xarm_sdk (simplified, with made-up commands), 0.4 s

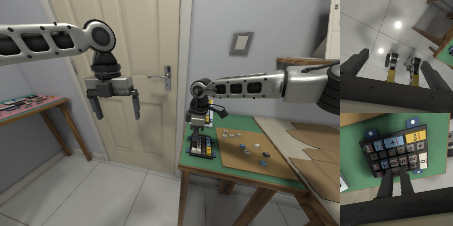R 504 -108 35, 0 0 -100, -97 24 0, 15. L 447 164 172, 0 0 -100, 0 -100 0, 110. Base. Camera 131 0 354, 88 0 -48, 0 -100 0
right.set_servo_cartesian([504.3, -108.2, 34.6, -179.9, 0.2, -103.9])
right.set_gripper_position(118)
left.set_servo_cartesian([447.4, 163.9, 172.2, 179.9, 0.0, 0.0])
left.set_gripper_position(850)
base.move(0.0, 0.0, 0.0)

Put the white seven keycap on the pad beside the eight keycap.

right.set_servo_cartesian([504.5, -108.6, 27.3, -179.9, 0.2, -103.9])
right.set_gripper_position(195)
base.move(0.1, 0.1, 0.0)
